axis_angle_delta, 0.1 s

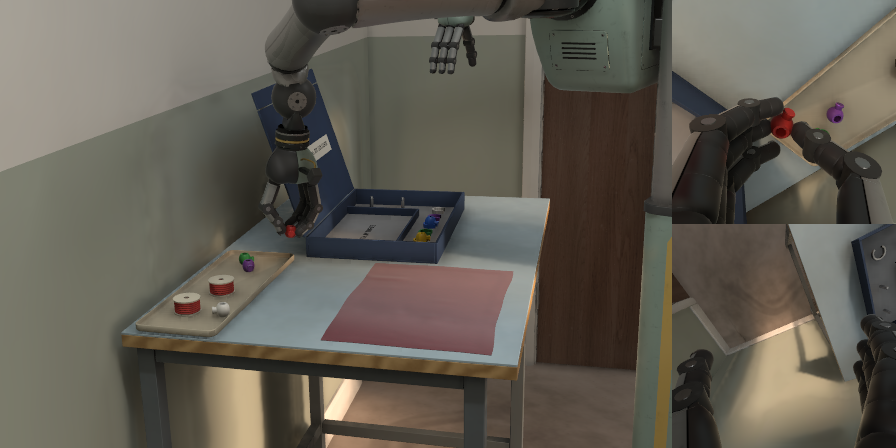R 514 -318 299, 0 0 -100, 0 100 0, 126, tips 0 -75 145, 23 74 147, 0 74 147, -23 74 147. L 491 358 83, 10 1 -99, 47 88 5, 15, tips 0 15 144, 23 -10 145, 0 -18 147, -23 -9 145. Base. Camera -499 1568 535, 57 -77 -28, -81 -58 -4

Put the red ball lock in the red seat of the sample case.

right position: 0.0 0.0 0.0; index: 0.0 0.0 0.0; middle: 0.0 0.0 0.0; ring: 0.0 0.0 0.0
left position: -4.4 -5.1 0.0; rotation: 0.00 0.03 1.00 17.0; gripper: 0.1; thumb: 0.0 -0.7 -0.3; index: 0.0 -0.1 0.1; middle: 0.0 1.1 -0.4; ring: 0.0 -0.1 0.1
base: 0.0 0.0 0.0
